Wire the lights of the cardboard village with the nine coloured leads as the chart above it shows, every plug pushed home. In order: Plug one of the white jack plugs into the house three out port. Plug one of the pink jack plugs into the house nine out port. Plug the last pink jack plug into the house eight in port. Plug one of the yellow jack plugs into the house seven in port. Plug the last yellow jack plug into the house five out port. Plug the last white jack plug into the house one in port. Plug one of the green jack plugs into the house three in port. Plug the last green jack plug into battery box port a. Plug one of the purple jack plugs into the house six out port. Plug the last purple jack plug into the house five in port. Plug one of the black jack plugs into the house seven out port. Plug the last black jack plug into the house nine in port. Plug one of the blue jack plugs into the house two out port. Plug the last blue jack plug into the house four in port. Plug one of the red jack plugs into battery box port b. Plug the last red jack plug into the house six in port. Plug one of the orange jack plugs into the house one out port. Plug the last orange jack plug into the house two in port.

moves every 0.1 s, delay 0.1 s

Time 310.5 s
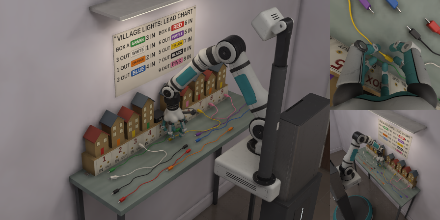C530 R516836766511599506416513447044t500470647i528491646m518524646r483524646l472491647e569703719

R501507501t500500501i501499501m501502501r499501501l499500501
R501504500i501500501m500500501
R502502500500498500500
R503499500500493500500
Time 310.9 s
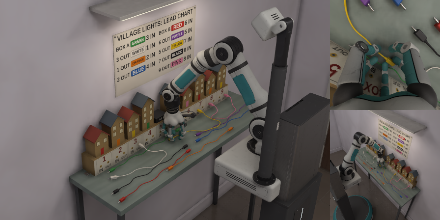C530 R516840767510599506416512447040t500472647i527491646m517523646r484522647l474492647e567704721

R503498500500489500500
R503498500500488500500
R503498500500488500500
R503498500500488500500l499500500
